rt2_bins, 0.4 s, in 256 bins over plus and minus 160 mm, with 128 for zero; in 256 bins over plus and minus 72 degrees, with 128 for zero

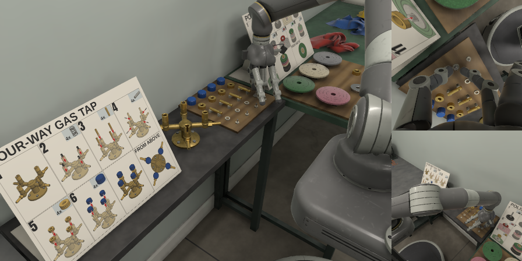R 537 -373 47, -4 3 -100, -78 62 6, 14, tips 0 -20 176, 30 123 158, 0 18 178, -30 125 156. Base. Camera 8 666 727, 49 -62 -61, -79 -62 0

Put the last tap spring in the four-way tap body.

0 128 129 123 128 128 128 230 128 128 128 128 128 128 128 128 128 128 128 128 128 128 128
